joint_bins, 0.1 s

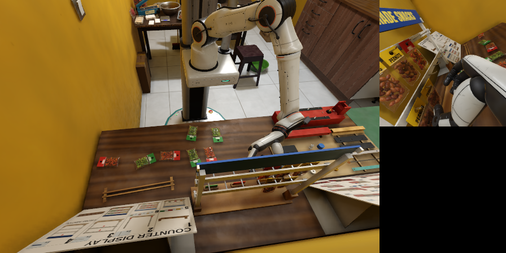R joints -33 56 95 115 -88 72, 743 125 121, 93 -17 -33, -17 -99 5, 34, tips 22 28 162, 22 105 163, 9 62 105, -14 57 94, -30 56 84. Torso joints 573. Base. Camera 940 -200 743, -60 9 -79, 13 99 1

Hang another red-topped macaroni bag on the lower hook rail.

126 123 134 132 128 128 64 128 128 128 128 128 128 128 128 128 128 128 128 128 128 128 128 128 128 128
